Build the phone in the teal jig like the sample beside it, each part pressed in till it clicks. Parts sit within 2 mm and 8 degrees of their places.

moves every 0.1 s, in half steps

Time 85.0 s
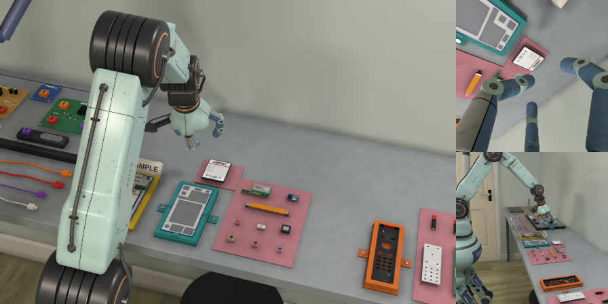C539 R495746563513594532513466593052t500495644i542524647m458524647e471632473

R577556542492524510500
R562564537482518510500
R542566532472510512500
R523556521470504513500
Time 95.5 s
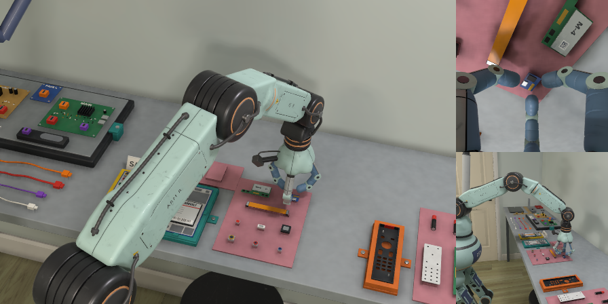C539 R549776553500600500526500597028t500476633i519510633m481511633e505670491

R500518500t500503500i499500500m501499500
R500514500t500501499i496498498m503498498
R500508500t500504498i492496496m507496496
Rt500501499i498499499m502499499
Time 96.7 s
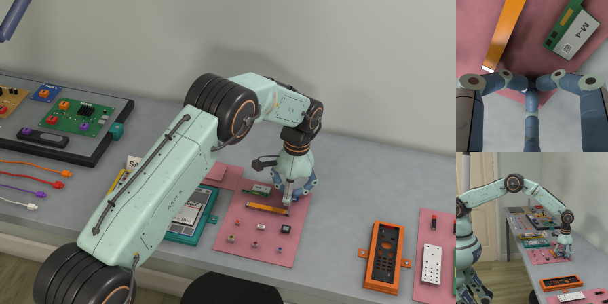C539 R549779553500600500526500597012t500486632i512507632m487507632e505671492

Rt500504500i496498500m504498500
Rt500504500i496498500m504498500
Rt500504500i496498500m504498500
Rt500505500i496497500m504498500
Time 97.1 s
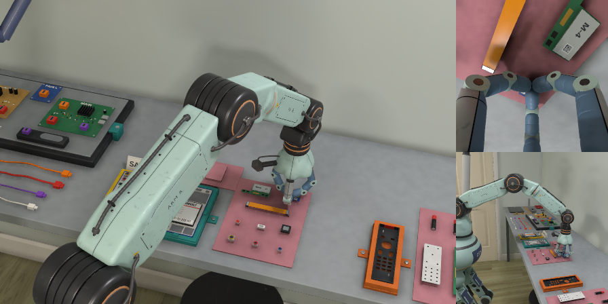C539 R549779553500600500526500597003t500491633i508505633m492505632e505671492

Rt500499500i500500499m504497500
R500502500t500501499i498499498m501499499
Rt500502497i496498496m503498497
Rt500507496i492496495m506497495
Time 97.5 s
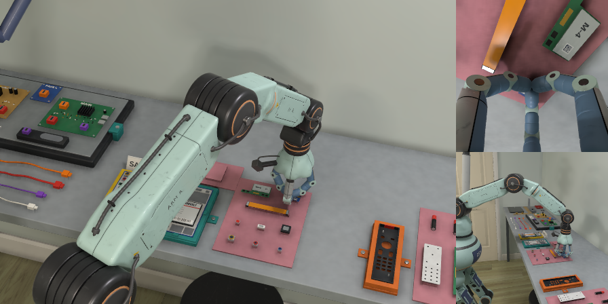C539 R549779553500600500526500597001t500491633i507504633m493504632e505671492

Rt500506497i493496496m505497496
R500498500t500505498
R498490498t500503498i495497497m504498498
R491482496t500503498i496497497m503498498
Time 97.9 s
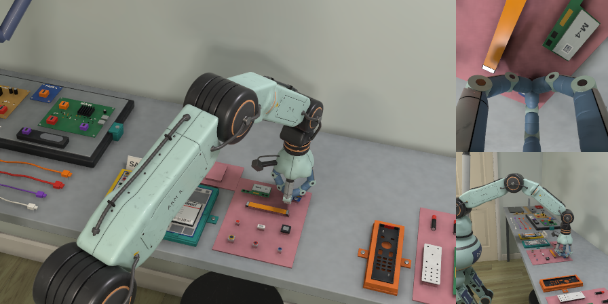C539 R549778553500600500526500597000t500492632i506504633m494504632e505671492

R477474491i495497497m504498498
R459470483t500504498i494496496m505497497
R436472471t500505497i494496495m506497496
R416474463i493495495
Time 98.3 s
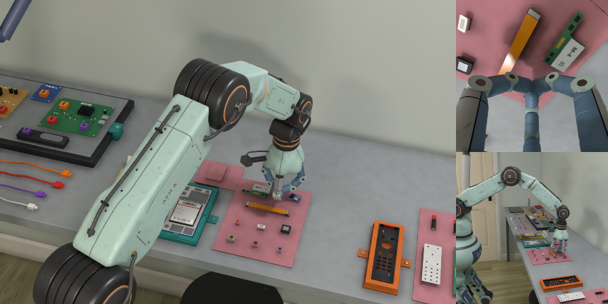C539 R540773549500600500526500597000t500492633i506504633m494504632e500661489

R409480459t500506496i492495494m507496495
R409488459t500502499i497497498m502499499
R409494459
R407496459
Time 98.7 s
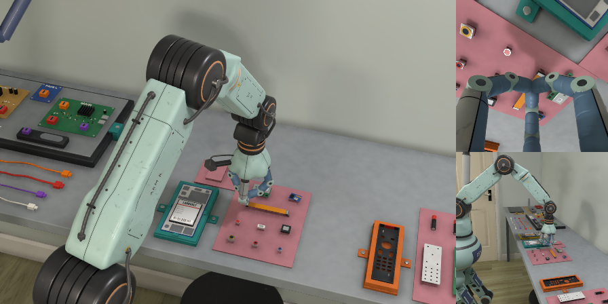C539 R521770541500600500526500597000t500492633i506504633m494504633e490647483

R407498459m502498498
R407500459
R407504459
R409508461
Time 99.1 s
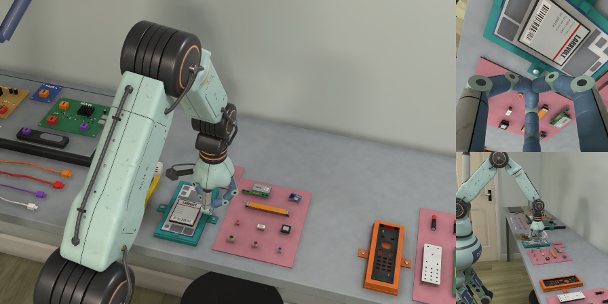C539 R500770532500600500525500597000t500492633i506504633m493504633e480639479

R418510463
R429512469
R448512477m503499498
R462514484
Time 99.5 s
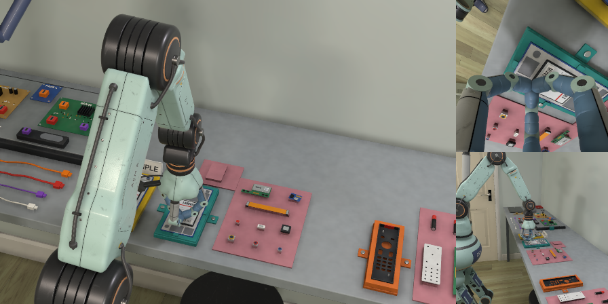C539 R485772525500600500525500597000t500492633i506504633m493504633e474636478

R477512491
R488510494
R498506498
hold
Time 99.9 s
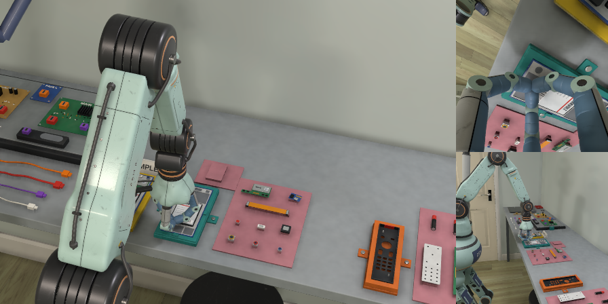C539 R482774524500600500525500597000t500492633i506504633m493504633e473636479

R500500500
hold
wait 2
R509500504500502500500t500501499i498499498m501499499
R520498508500504500500t500493499i505503499m495503499
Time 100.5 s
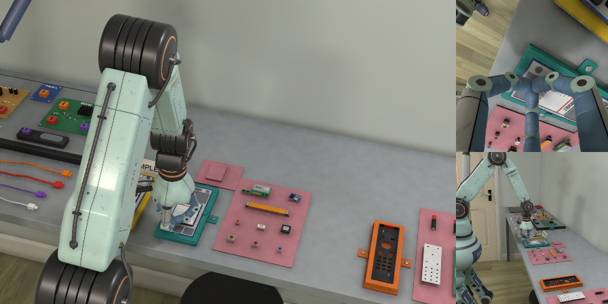C539 R482774524500600500526500597000t500492633i506504633m493504633e473636479

R534496515500504500500t500485500i513507500m487507500
R550496522500504500500t500483501i515508500m485509500
R569496532500506500500t500488501
R583496539500506500500t500495500
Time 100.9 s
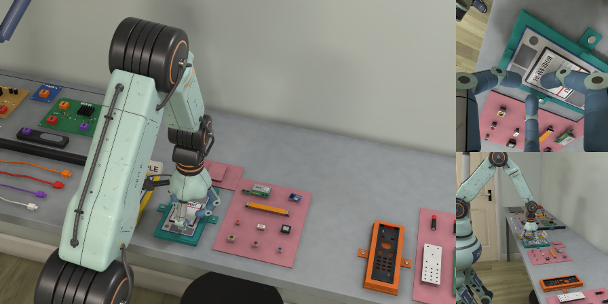C539 R493773529500600500530500596030t500476634i519511633m480511632e478639480

R591494541500506500500i503502500
R591496539500506498500
R589496540500506498500
R589496540
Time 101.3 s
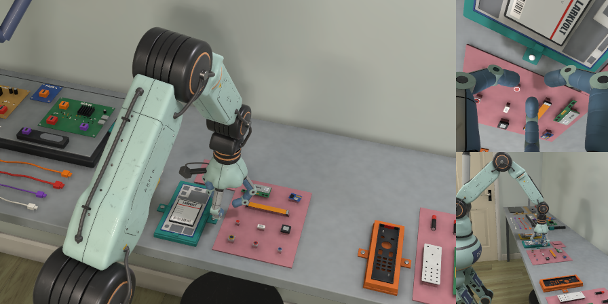C539 R512772537499600499534501594035t500475633i522513633m478513632e487645483

R589498540502504500500
R589500540502506500500
R591500539500506498500
R589500540500506498500
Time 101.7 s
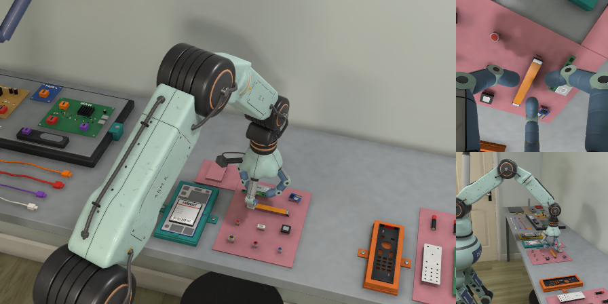C539 R532772546499600499537501593035t500475633i522513633m478513632e496655487

R580502537502506498500
R569504532502506500500
R555506525
R539508518500504498500
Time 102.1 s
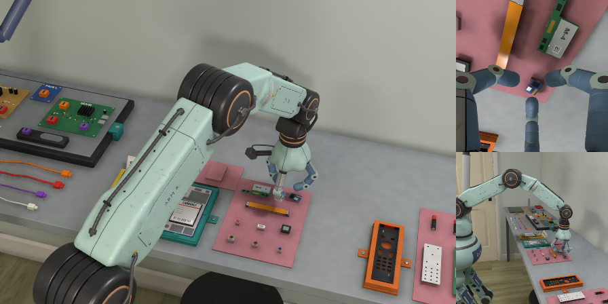C539 R547773553499600499541501591035t500475633i522513633m478513632e504667490

R523508511500504498500
R512508506502504500500
R504504501
R502502500
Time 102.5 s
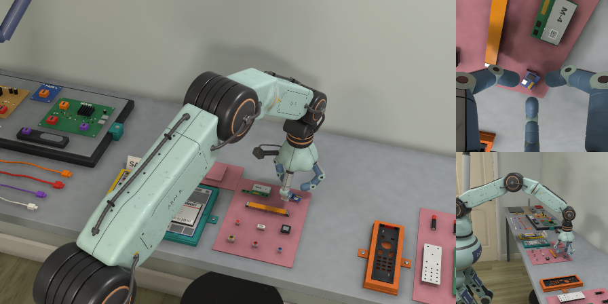C539 R550774554499600500543501590035t500475633i522513633m478513632e505670491

hold
hold
R500508500t500506500i495497500m504498500
R502518500500500498500
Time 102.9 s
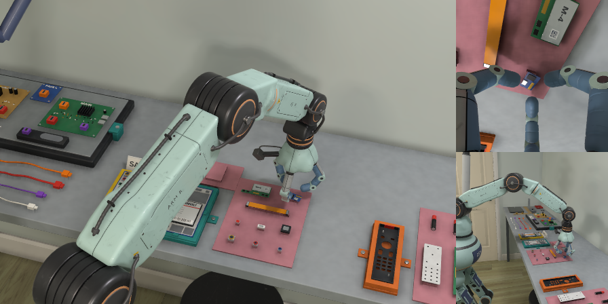C539 R550776554500600500543500590031t500477633i520512633m479512632e506670491

R502522500t500506500
R500520500t500504499i496498499m504498500
R500514500t500499499i499500499m500499500
R500508500t500500498i496498498m503498498
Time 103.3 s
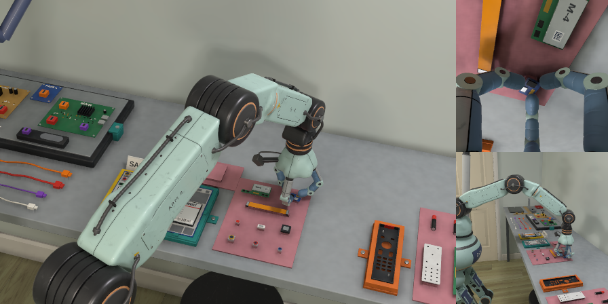C539 R551779554500600499543500590023t500481632i516510632m482510632e506673492

Rt500501500i499499500m503498500
Rt500501500i498499499m503499499
Rt500503499i496498498m504498498
Rt500499501i501500501m499500501
Rt500501500i499499500m502499500
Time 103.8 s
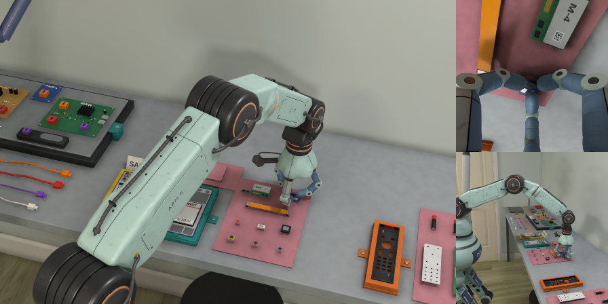C539 R551780554500600500543500590018t500482632i514508631m485508631e506673492

Rt500503501i498499502m502499502
Rt500504501i497498501m503498501
Rt500504501i497498501m503498501
Rt500504500i496498500m504498500
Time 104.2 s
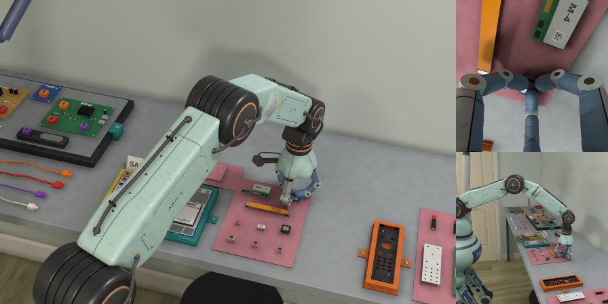C539 R551780554500600500543500590011t500486633i511506633m488507633e506673492

Rt500505500i496498500m505498500
Rt500505500i496498500m505498500
Rt500500499i499500500m501500500
Rt500502498i497498497m503498497
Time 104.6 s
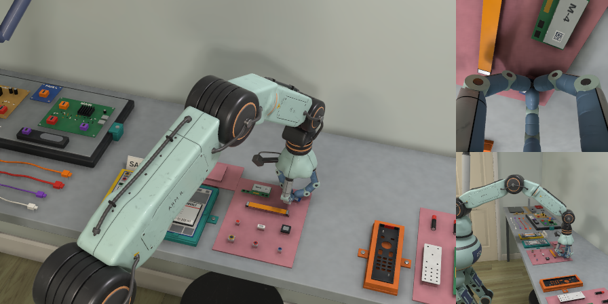C539 R550779554500600500543500590007t500489633i510506634m490506634e506673492

Rt500504496i494496494m506496494
Rt500505496i492495493m508495493
Rm508495494
Ri492496494
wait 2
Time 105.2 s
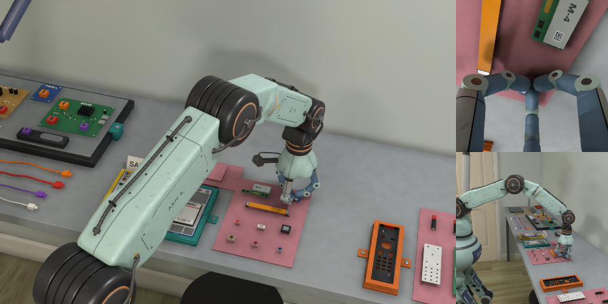C539 R550779554500600500543500590007t500489633i510506633m490506633e506673492

R498492498
R491482496
R475472489
R457468481498498500500
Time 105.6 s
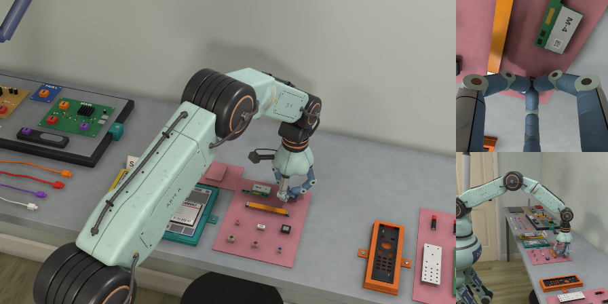C539 R547775552500600500543500590007t500489633i510506633m490506633e504669491

R434470472498496500500
R416476463500494500500
R407482459500494502500
R404486458498494502500
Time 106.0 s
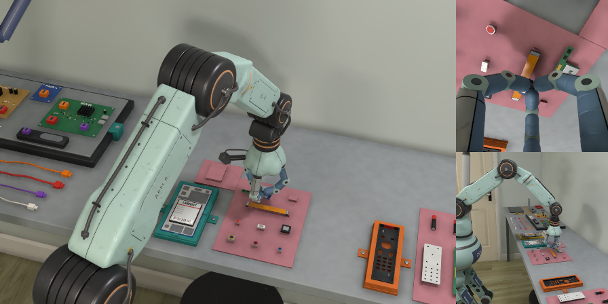C539 R529770545500600500539500592007t500489633i510506633m490506633e495654487

R406492457498494500500
R404496458500494500500
R404498458500494502500
R404500458498494502500
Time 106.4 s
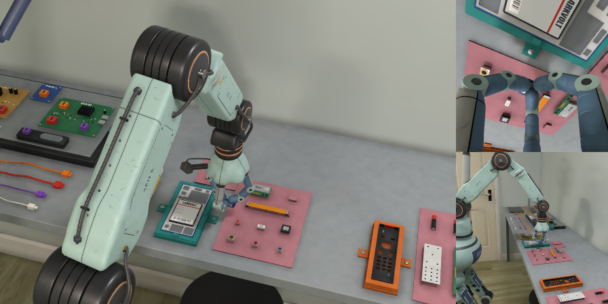C539 R508769535500600500535500594007t500489633i510506633m490506633e485643481

R407504459498494500500
R409508461498494500500
R418510463498494502500
R429512467500494502500
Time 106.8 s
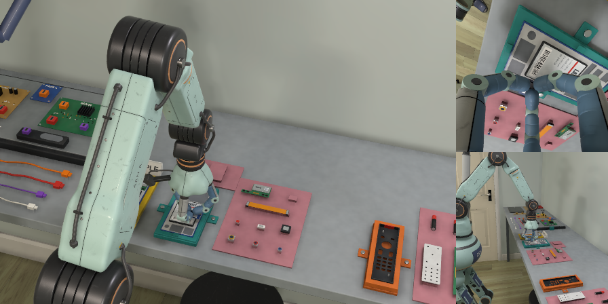C539 R490771527501600499530500595007t500489633i510506633m490506633e477637478

R445514475500494502500
R459514483498494502500
R477512491498494500500
R488510494500496500500
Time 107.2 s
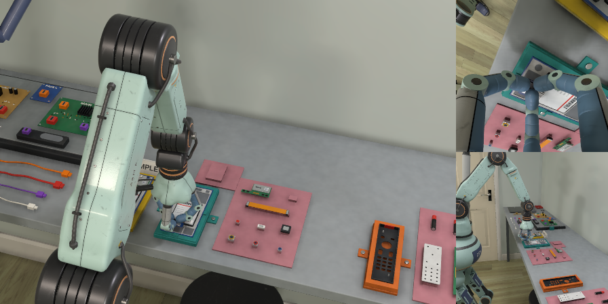C539 R482774524501600499526501596007t500489633i510506633m490506633e473636478

R496506499
hold
hold
hold
R500506500
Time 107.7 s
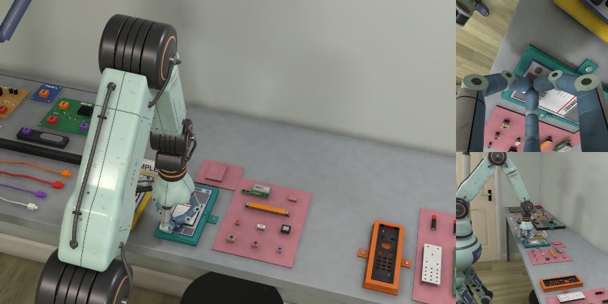C539 R482774524500600499526501597007t500489633i510506633m490506633e473637479

R502514500
R502516500
R500512500
R500508500
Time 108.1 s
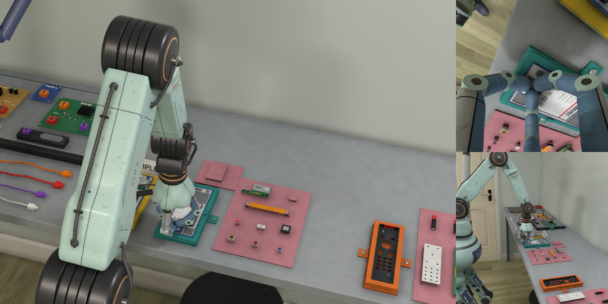C539 R482777524500600499526501597007t500489633i510506633m490506633e474638481

R500506500
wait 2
Rt500504498i494497496m506496496
Rt500501500i498499499m502499499
Rt500499500i501501500m499501500
Rt500496500i503502500m497502500
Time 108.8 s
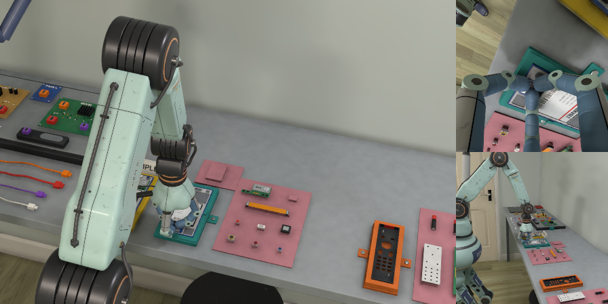C539 R482778524500600499526500597007t500488633i510506633m490506633e474639481

Rt500495500i504502500m496502500
Rt500496500
hold
hold
hold
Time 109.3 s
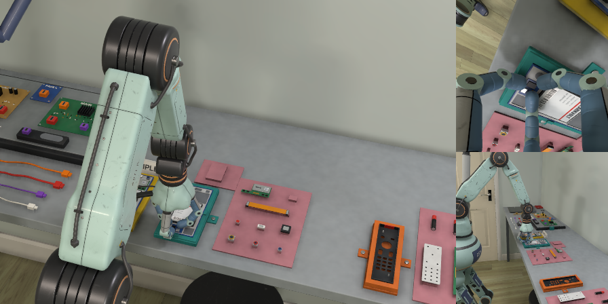C539 R482778524500600499526500597015t500484633i514508633m487508633e474639481

R500496500
R500492500
R500492500
R500494500
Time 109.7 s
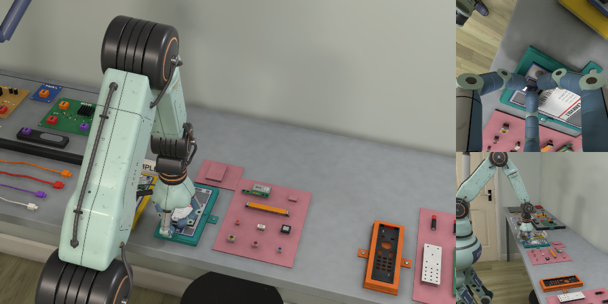C539 R482777524500600499526500597016t500484632i514508633m486508633e474638480

R500496500
hold
hold
Rt500505500i495497500m505497500
R502502502
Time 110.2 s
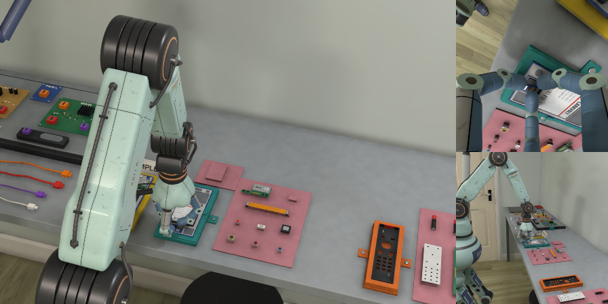C539 R482776524500600499526500597015t500484633i513507633m487508633e473638480

R505502503t500505500
R505504503t500505500i495497499m505497499
R502506502t500504500i495497499m505497499
R500508500t500505500i495498500m505497500
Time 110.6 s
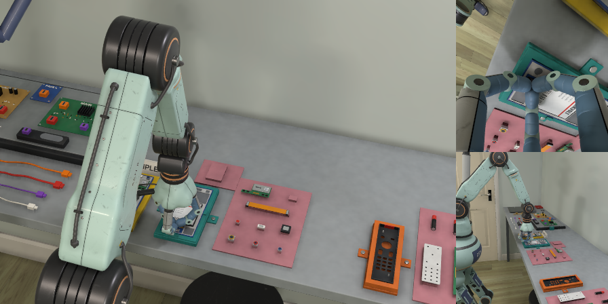C539 R483777524500600499526501597001t500491633i507504633m493504633e474638481

R500512500t500505500i496498500
R500516500t500502499i497498498m503498498
R500524500t500504497i494497495m506496494
R500528500t500506496i492495494m509495493
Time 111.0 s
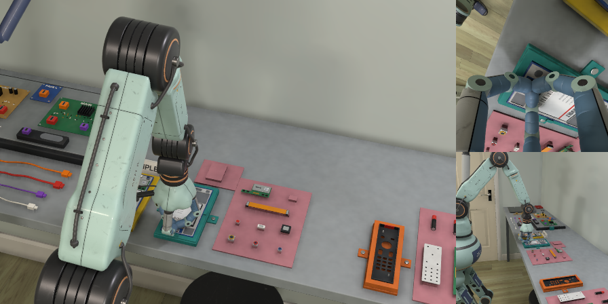C539 R482778524500600500526500597000t500492632i507504632m493504633e474639482

R500528500
Rt500506498m509495494
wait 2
R500510500t500504499i494496497m507496495
R500494500t500496501i503501500m498501498
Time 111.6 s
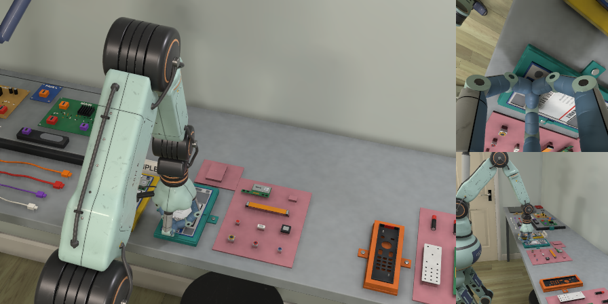C539 R482778524500600500526500597000t500492631i506504631m493504633e474639482

R504484499t500486503i512506502m489506500
R508478500t500484501i515508501m486508500
R525474501t500487501
R546472502
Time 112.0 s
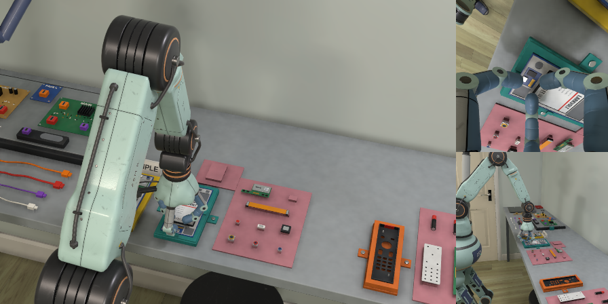C539 R485774524500600499526500597027t500477633i518511632m482510632e475637479

R573474504
R591480504
R599488504
R601492504
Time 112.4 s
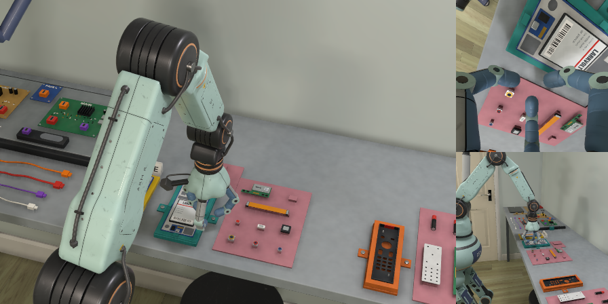C539 R503770525500600499526501597033t500475633i521512632m479512632e482637476

R599496504
R602500506
R600506506
R597508505
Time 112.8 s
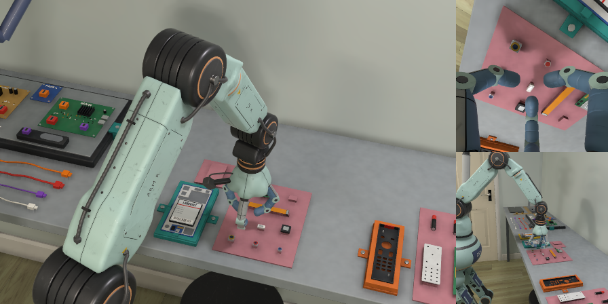C539 R525769526499600499526501597033t500475633i521512632m479512632e492642477

R589510505
R579512503
R560514503
R542512503
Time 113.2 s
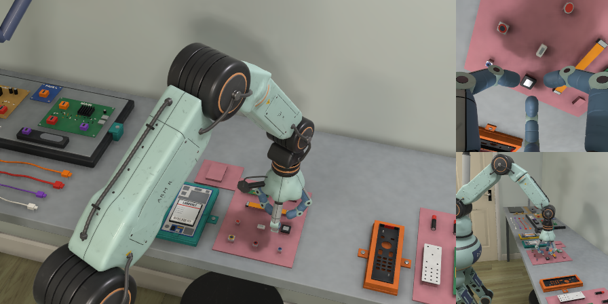C539 R542772527499600499526501597033t500475633i521512632m479512632e501649478

R523510501
R513510501
hold
hold
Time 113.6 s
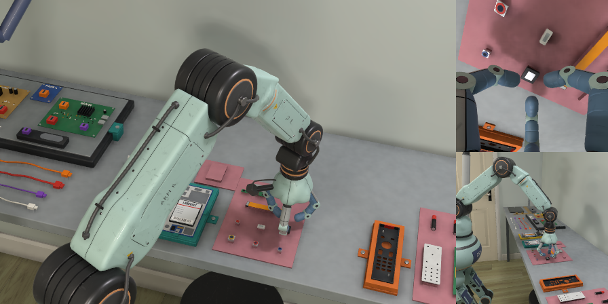C539 R546774527500600499526501597033t500475633i521512632m479512632e503652479

hold
hold
hold
R500508500t500503499i499499499m501499499
R500518498t500505498i496498498m504498498
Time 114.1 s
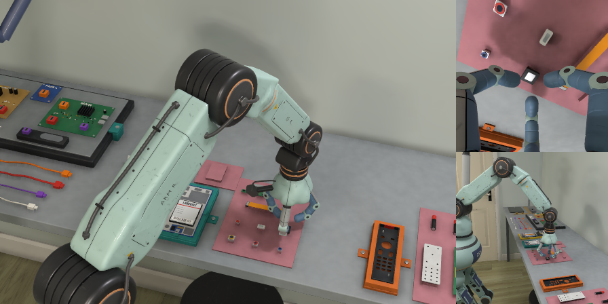C539 R545775527500600499526501597031t500477632i521512632m480511632e503652479

R500522498t500502500i499499500m501500500
R500520500t500502499i497498499m503499499
R500514500t500504499i495497498m505497498
R500508500t500498501i501501501m499501501
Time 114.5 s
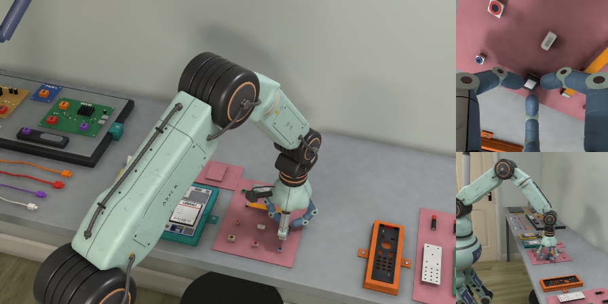C539 R545779527500600499526501597022t500481631i517509630m484510630e504654480

Rt500498502i501501502m498501502
hold
hold
Rt500506500i496498500m504498500
Ri496497500
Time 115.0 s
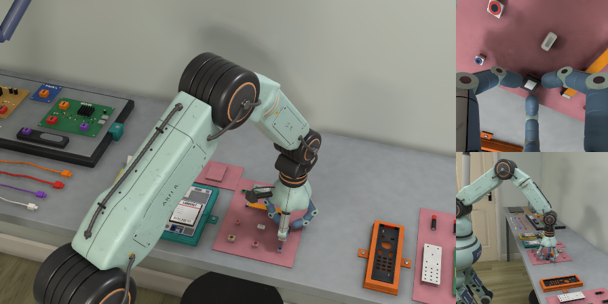C539 R545779527500600499526501597027t500479633i518511633m481511633e504654480

Ri496497500m504497500
Rt500504500i496497500m504497500
Rt500500499i498499499m502499499
Rt500502497i495498496m505497496
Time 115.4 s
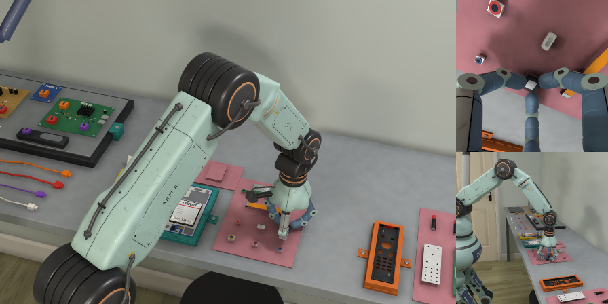C539 R545779527500600500526500597020t500483634i516509634m484509634e504654480

Rt500504496i492496494m507496494
Rm508496494
R498496500m508496495
R496486501
